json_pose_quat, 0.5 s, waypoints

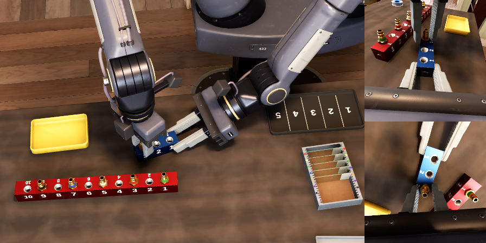R 455 -373 46, -1 0 -100, 80 60 0, 25. L 431 -305 19, 24 -88 -41, -96 -26 0, 30. Camera 1127 -317 1074, -57 2 -82, 9 100 -3
{"right": {"position": [0.455, -0.373, 0.046], "rotation": [0.004, -0.445, -0.895, 0.000], "gripper": 0.025}, "left": {"position": [0.431, -0.305, 0.019], "rotation": [0.329, 0.668, -0.510, 0.431], "gripper": 0.030}}

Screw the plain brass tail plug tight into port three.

{"right": {"position": [0.454, -0.373, 0.046], "rotation": [0.004, -0.384, -0.923, 0.000], "gripper": 0.000}, "left": {"position": [0.431, -0.305, 0.018], "rotation": [0.329, 0.669, -0.506, 0.433], "gripper": 0.000}}
